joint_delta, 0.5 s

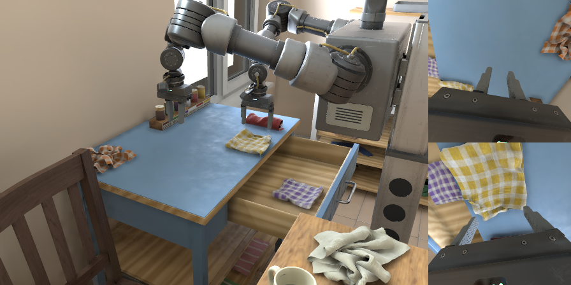R joints 102 9 -113 116 -66 2 104, 425 -80 825, 0 0 -100, 100 0 0, 99. L joints 112 24 -118 87 -72 21 62, 585 232 922, 0 0 -100, 100 1 0, 34. Torso joints 652. Base. Camera -115 1179 1385, 46 -78 -43, -87 -50 -1

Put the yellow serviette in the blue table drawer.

R567496540511486577523461 L500499500499500501499500 B500500500
